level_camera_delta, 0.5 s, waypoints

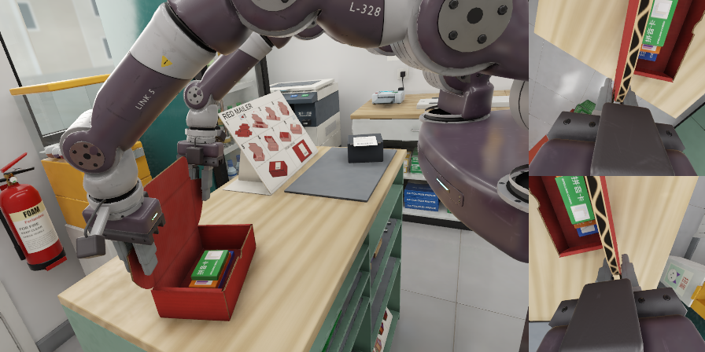R -193 295 682, -19 97 -17, -97 -16 19, 19. L -242 293 430, -11 97 23, 97 16 -18, 19. Base. Camera 432, -5 37 93, 99 14 0

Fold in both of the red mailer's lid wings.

R501499499501500505484 L501499500501500505481 B500500500
